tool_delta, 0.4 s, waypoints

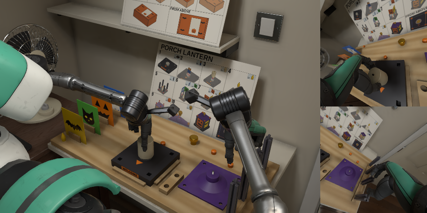R 187 511 621, -1 100 0, 64 1 77, 40, tips 15 19 124, 24 74 125, 6 74 125, -10 40 66, -22 39 60. L -48 615 809, 1 100 0, -2 0 -100, 44, tips 15 -15 124, 24 -74 125, 6 -74 125, -10 -42 56, -22 -42 51. Base. Camera 1556, 0 52 86, 100 0 0

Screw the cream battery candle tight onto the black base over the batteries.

R500500500500500500499t500500500i500500500m500500500r500500500l500500500 L501500502499500573485t501482497i499509499m500509498r500500500l500500500 B500500500
